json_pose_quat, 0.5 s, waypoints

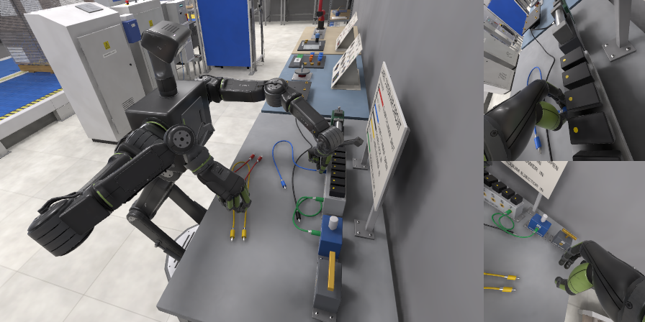R 346 -309 247, 0 0 -100, 100 -7 0, 24, tips 16 27 124, 24 66 125, 6 66 125, -10 40 66, -21 39 59. L 561 111 59, 1 -11 -99, 29 -95 11, 7, tips 12 -39 122, 23 -60 126, 8 -62 125, -10 -43 56, -22 -42 51. Base. Camera 542 -734 749, -28 74 -61, 95 30 -8
{"right": {"position": [0.346, -0.309, 0.247], "rotation": [0.001, 0.733, 0.680, 0.000], "gripper": 0.024, "thumb": [0.016, 0.027, 0.124], "index": [0.024, 0.066, 0.125], "middle": [0.006, 0.066, 0.125], "ring": [-0.010, 0.040, 0.066], "little": [-0.021, 0.039, 0.059]}, "left": {"position": [0.561, 0.111, 0.059], "rotation": [0.055, 0.988, 0.144, 0.000], "gripper": 0.007, "thumb": [0.012, -0.039, 0.122], "index": [0.023, -0.060, 0.126], "middle": [0.008, -0.062, 0.125], "ring": [-0.010, -0.043, 0.056], "little": [-0.022, -0.042, 0.051]}, "base": [0.000, 0.000, 0.000]}

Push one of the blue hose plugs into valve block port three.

{"right": {"position": [0.346, -0.310, 0.246], "thumb": [0.015, 0.027, 0.124], "middle": [0.007, 0.067, 0.125]}, "left": {"position": [0.571, 0.107, 0.060], "rotation": [-0.036, 0.989, 0.141, 0.024], "gripper": 0.000, "thumb": [0.021, -0.076, 0.100], "index": [0.019, -0.034, 0.114], "middle": [0.005, -0.039, 0.113], "ring": [-0.010, -0.044, 0.056], "little": [-0.022, -0.041, 0.052]}, "base": [0.000, 0.000, -0.001]}
